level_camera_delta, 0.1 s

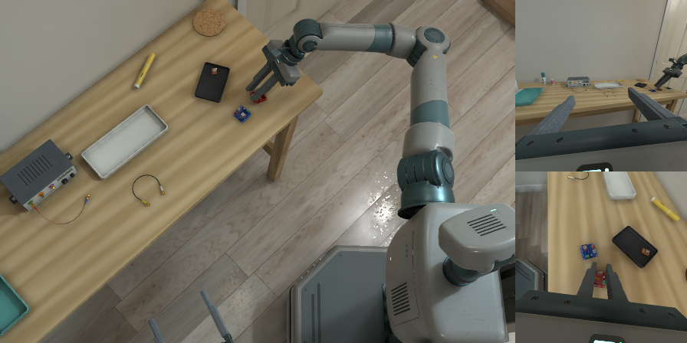R 92 1580 815, -52 82 -25, -43 0 90, 22. L -91 1460 167, -46 7 88, 86 -19 47, 128. Camera 1614, 6 94 34, 100 -7 0

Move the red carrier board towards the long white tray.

R500511501500500500500 L500500500500500500500
